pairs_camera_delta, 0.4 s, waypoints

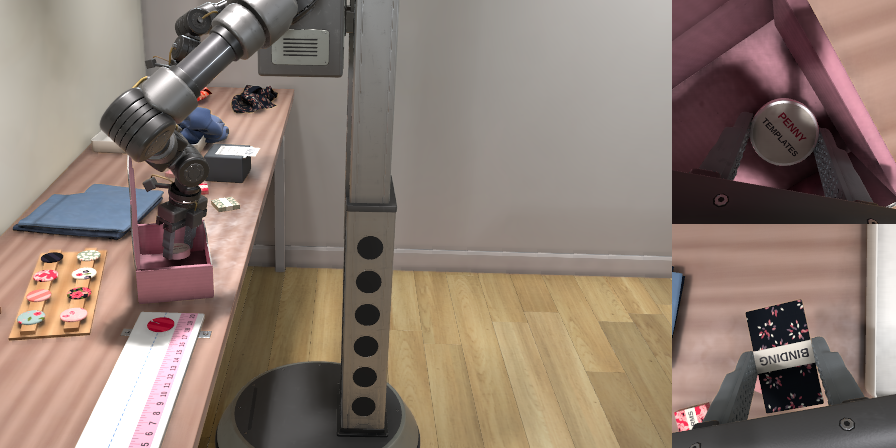R -496 -301 2292, -42 85 30, -16 -40 90, 49. L -350 54 1788, -19 85 49, 54 -32 78, 55. Base. Camera 809, 2 -92 -40

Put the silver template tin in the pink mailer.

R: position x=+0 y=+0 z=+0 rotation rx=-0.1 ry=+0.0 rz=-0.1 grip=-1 | L: position x=+0 y=+13 z=+6 rotation rx=+0.2 ry=+0.0 rz=+0.2 grip=-3 | base forward=+0 left=+0 turn_left=+0.0
